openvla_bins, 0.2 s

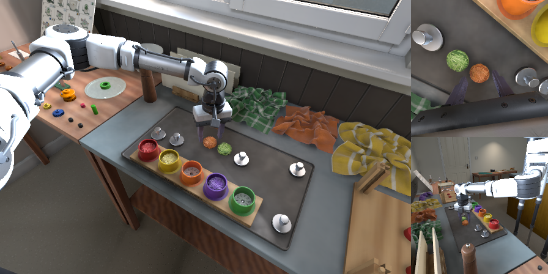R 16 -2 738, -4 70 71, -96 16 -22, 56. Base. Camera 568, 4 -70 -72

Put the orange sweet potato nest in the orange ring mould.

128 133 133 128 128 128 123 128 128 128
